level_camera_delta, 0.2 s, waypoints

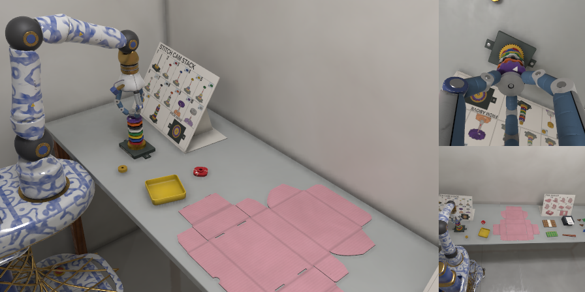R -286 781 1436, 0 100 0, -55 0 83, 33, tips 0 -26 146, 20 12 146, -22 12 146. Base. Camera 1719, 1 54 84, 100 -2 0

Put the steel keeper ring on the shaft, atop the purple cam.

R500508500500500500485t500505498i493496497m507495497
